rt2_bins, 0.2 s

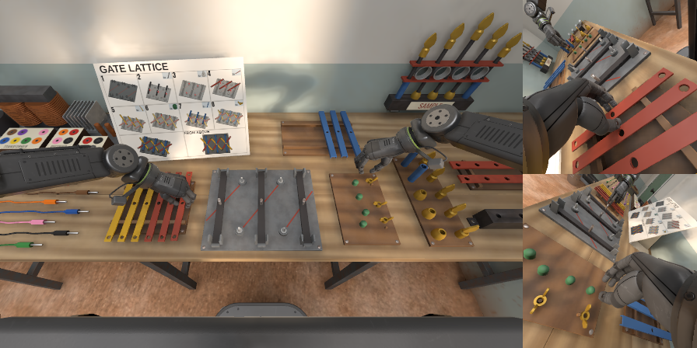R 500 -304 83, 0 0 -100, 18 98 0, 16, tips 13 25 104, 20 54 106, 5 54 105, -8 34 55, -18 33 50. L 423 229 25, 0 0 -100, 1 100 0, 20, tips 13 -23 104, 20 -56 105, 6 -56 105, -8 -34 55, -18 -33 50. Base. Head 0 55. Camera 126 0 596, 57 0 -82, 0 -100 0

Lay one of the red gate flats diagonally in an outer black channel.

0 128 128 128 128 128 128 204 128 128 128 128 128 128 128 128 128 128 128 128 128 128 128 128 128 128 128 128 128 197 128 126 128 128 130 128 128 130 128 128 128 128 128 128 128 128 128 128 128 128
